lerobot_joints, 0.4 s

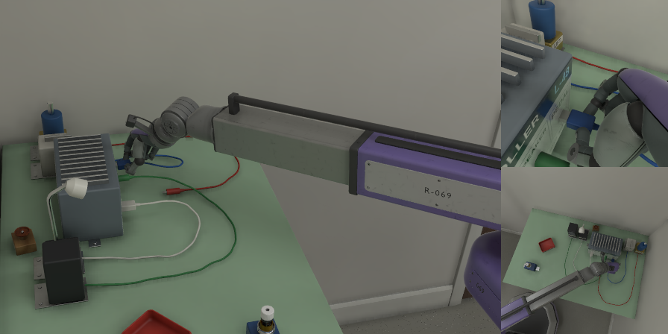R joints 50 83 269 -8 -42 58, 636 -671 46, 48 4 -87, -5 -100 -8, 0, tips 17 33 104, 19 61 104, 7 32 71, -8 29 65, -17 31 57. Torso joints 663. Base. Camera 831 655 961, -29 -78 -56, -95 32 5
{"j1.pos": 49.6, "j2.pos": 83.1, "j3.pos": 269.1, "j4.pos": -8.5, "j5.pos": -41.7, "j6.pos": 58.5, "grip.pos": 0, "thumb_x.pos": 17.0, "thumb_y.pos": 32.8, "thumb_z.pos": 104.2, "index_x.pos": 19.2, "index_y.pos": 60.5, "index_z.pos": 103.8, "middle_x.pos": 6.8, "middle_y.pos": 32.3, "middle_z.pos": 70.8, "ring_x.pos": -7.8, "ring_y.pos": 29.1, "ring_z.pos": 64.5, "little_x.pos": -17.4, "little_y.pos": 30.5, "little_z.pos": 57.1, "t1.pos": 662.9, "forward.pos": 0.0, "left.pos": 0.0, "turn_left.pos": 0.0}

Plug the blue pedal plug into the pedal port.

{"j1.pos": 48.9, "j2.pos": 83.4, "j3.pos": 280.6, "j4.pos": -8.4, "j5.pos": -44.4, "j6.pos": 61.8, "grip.pos": 0, "thumb_x.pos": 21.0, "thumb_y.pos": 57.8, "thumb_z.pos": 87.2, "index_x.pos": 24.0, "index_y.pos": 38.1, "index_z.pos": 86.2, "middle_x.pos": 6.8, "middle_y.pos": 32.3, "middle_z.pos": 69.9, "ring_x.pos": -7.8, "ring_y.pos": 29.1, "ring_z.pos": 62.5, "little_x.pos": -16.9, "little_y.pos": 30.6, "little_z.pos": 58.0, "t1.pos": 662.9, "forward.pos": 0.0, "left.pos": 0.0, "turn_left.pos": 0.0}
